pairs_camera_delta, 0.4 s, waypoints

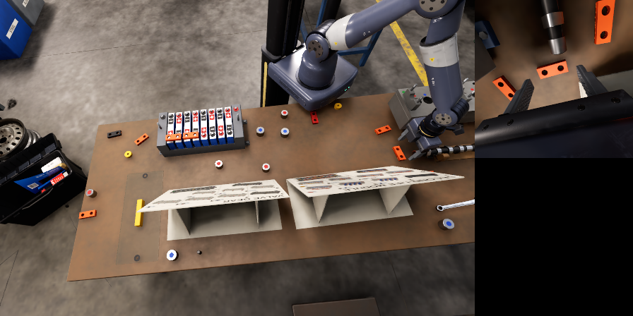R 646 -39 916, 7 44 89, 16 88 -45, 76. Base. Camera 1756, -7 -44 -90

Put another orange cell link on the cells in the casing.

position x=-1 y=+18 z=+43 | base forward=+0 left=+0 turn_left=+0.0
